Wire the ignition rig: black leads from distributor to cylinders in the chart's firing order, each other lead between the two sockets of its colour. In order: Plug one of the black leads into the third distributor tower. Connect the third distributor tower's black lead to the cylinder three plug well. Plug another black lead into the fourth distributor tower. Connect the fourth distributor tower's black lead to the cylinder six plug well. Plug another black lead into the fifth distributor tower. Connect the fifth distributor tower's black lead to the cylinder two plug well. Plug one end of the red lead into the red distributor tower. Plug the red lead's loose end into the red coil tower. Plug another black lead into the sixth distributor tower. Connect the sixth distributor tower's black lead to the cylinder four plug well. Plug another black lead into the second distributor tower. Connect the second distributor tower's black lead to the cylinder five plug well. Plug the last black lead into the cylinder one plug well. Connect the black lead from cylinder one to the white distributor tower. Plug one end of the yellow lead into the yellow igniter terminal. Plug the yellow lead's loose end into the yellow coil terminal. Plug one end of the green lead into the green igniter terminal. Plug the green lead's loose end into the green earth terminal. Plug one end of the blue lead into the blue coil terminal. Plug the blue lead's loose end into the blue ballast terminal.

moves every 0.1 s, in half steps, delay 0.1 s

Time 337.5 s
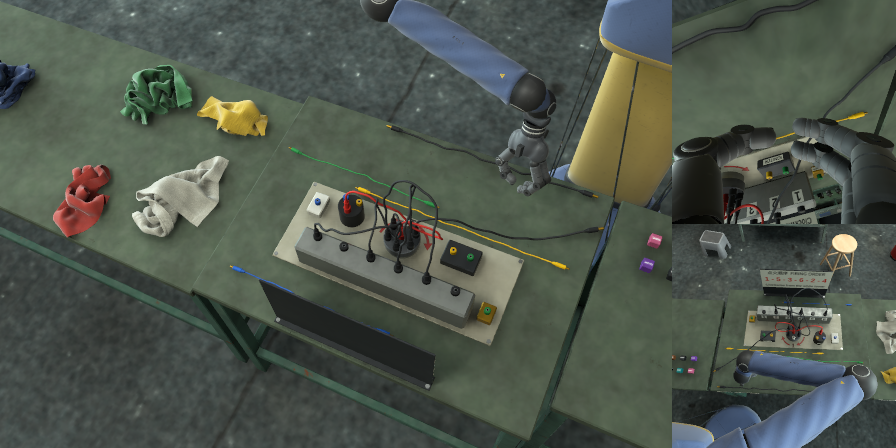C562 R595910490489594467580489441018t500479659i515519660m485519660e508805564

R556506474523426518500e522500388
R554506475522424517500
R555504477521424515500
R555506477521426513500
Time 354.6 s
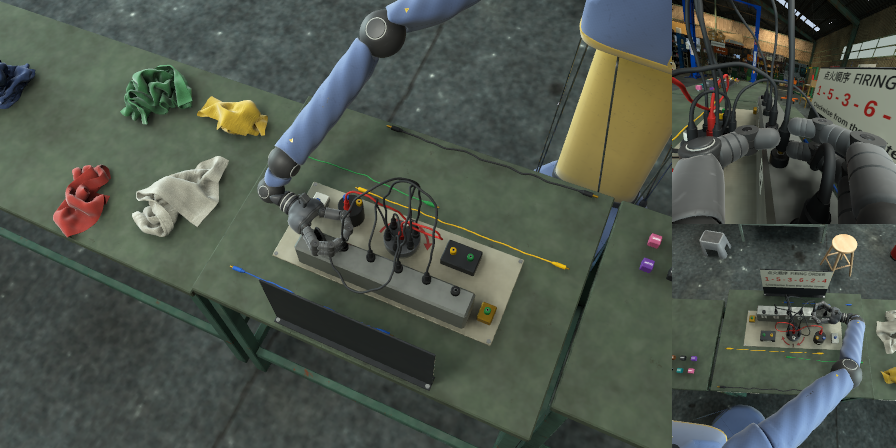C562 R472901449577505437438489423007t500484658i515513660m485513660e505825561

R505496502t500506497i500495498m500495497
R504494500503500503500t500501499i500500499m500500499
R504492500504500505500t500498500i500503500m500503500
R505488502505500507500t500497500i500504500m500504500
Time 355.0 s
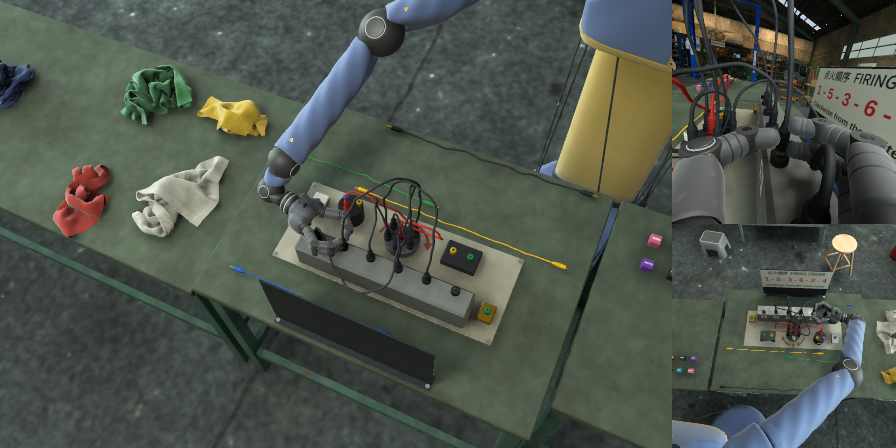C562 R472901449577507437438489422008t500483658i515514660m485514660e504823562

R507486501505500507500t500500501i500501500m500501500
R507486501505500507500
R506490499505500507500t500502500i500498500
hold
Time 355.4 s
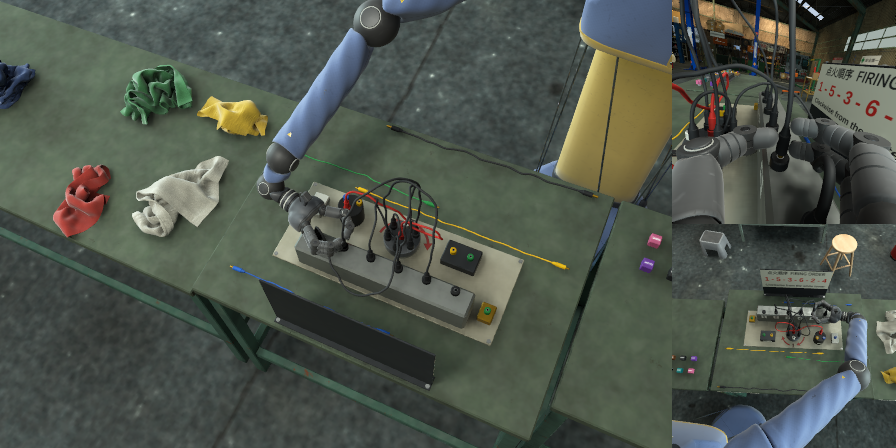C562 R473900449577513437438489422011t500482659i515516660m485516660e501818566

Ri500499500
Rm500498499
Ri500495500m500494500
hold
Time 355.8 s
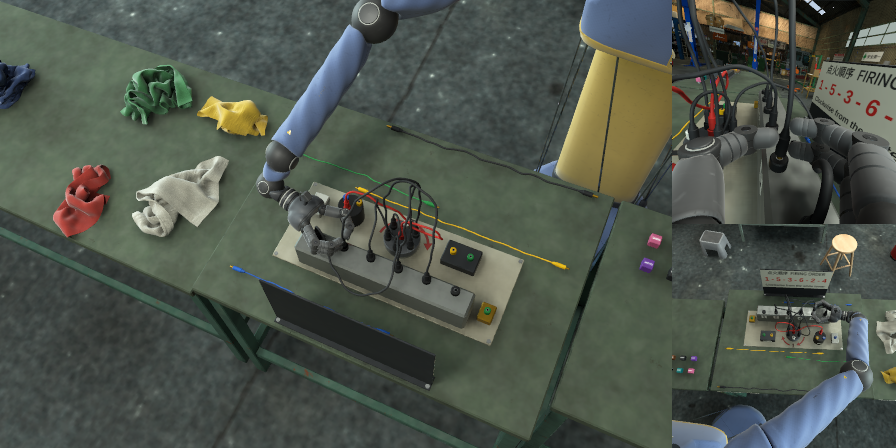C562 R473899449577514437439489422010t500483659i515515660m485515660e501817566

Ri500495500m500500499
Rt500501499i500494499m500501499
Ri500499499m500498499
Rt500508495i500494496m500491496
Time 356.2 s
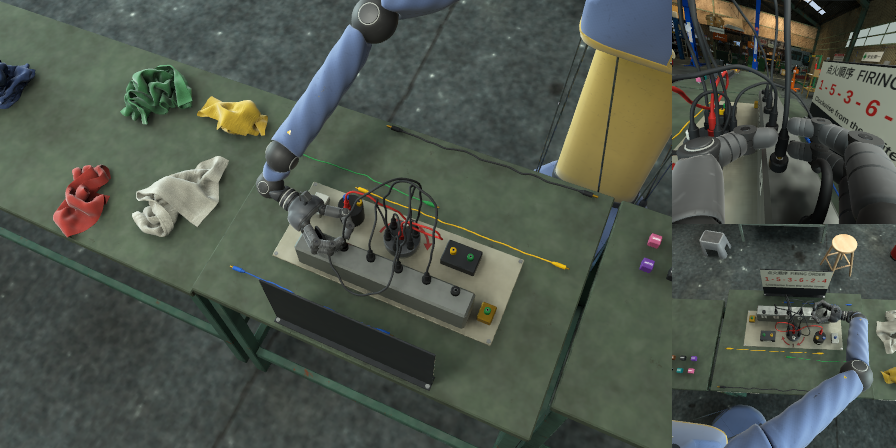C562 R473899449577514438439489422009t500482659i515512661m485515660e501817566

Rt500516491i500488493m500486493
Rt500520487i500484490m500483490
Rt500519488i500485491m500484491
hold
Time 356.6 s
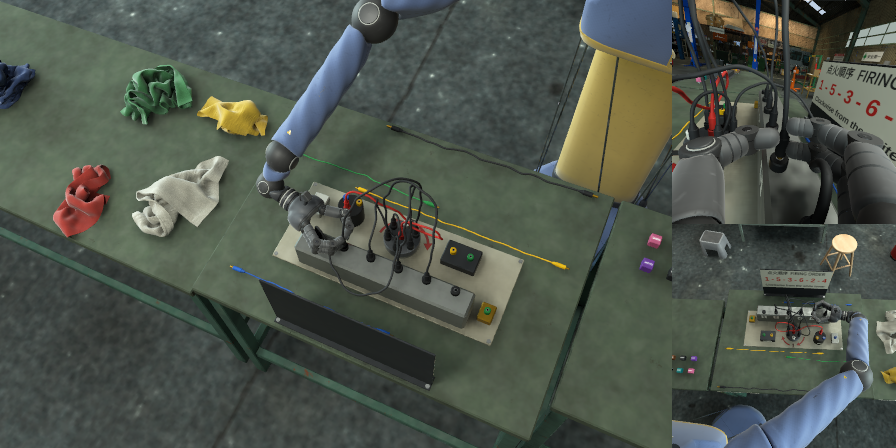C562 R473899449577514438439489422005t500484658i515511659m485513660e501817566

Rm500484491
hold
Rm500483491
R503500501
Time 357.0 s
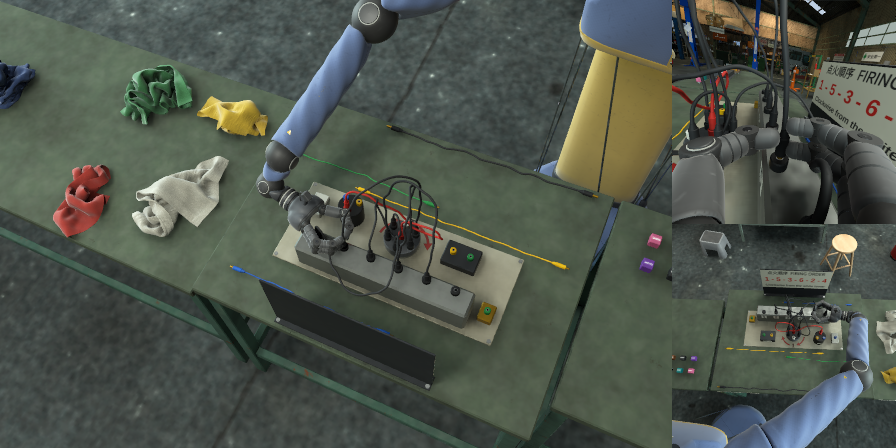C562 R473899449577514438439489422005t500484658i515511659m485512660e501817566

R501508497
R501518497
R502526499
R502530499
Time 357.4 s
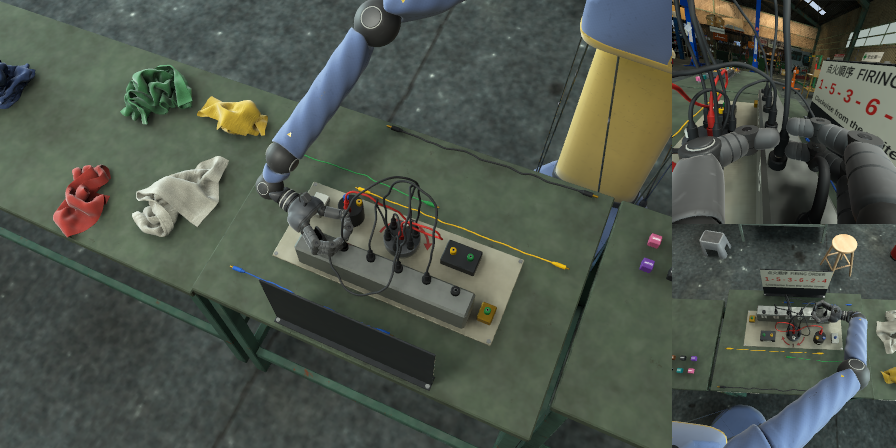C562 R472901448577514438439488422005t500484658i515511659m485512660e502819562

R502530499
R502532499
hold
R502524499
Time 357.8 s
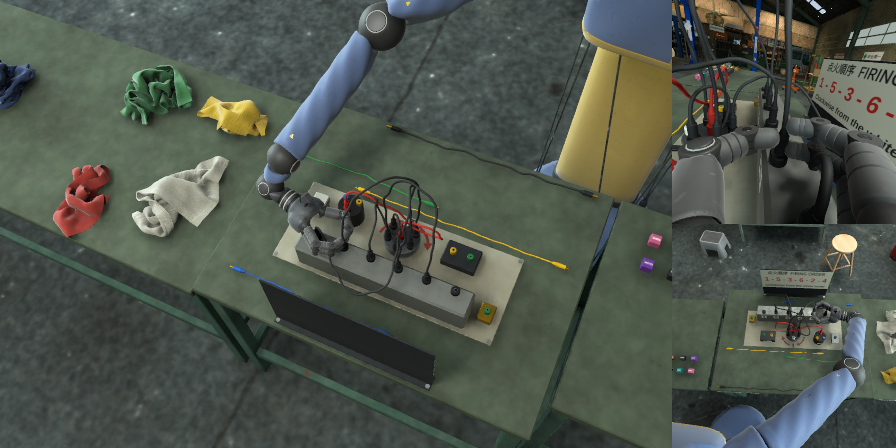C562 R472902448577515437439488422005t500484658i515511659m485511660e503820560

R502510499
R502504499
hold
hold
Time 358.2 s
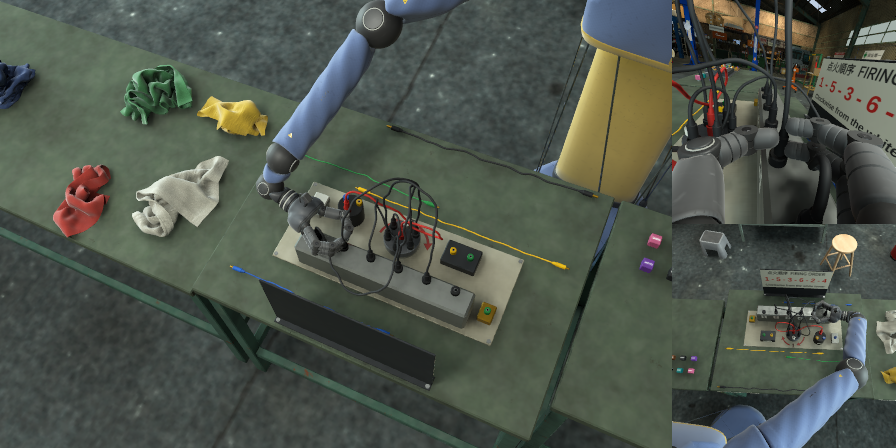C562 R472901448577515437439489422005t500483658i515511659m485511660e502819562

R504504498
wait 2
R504500498
R502496499
R502494499
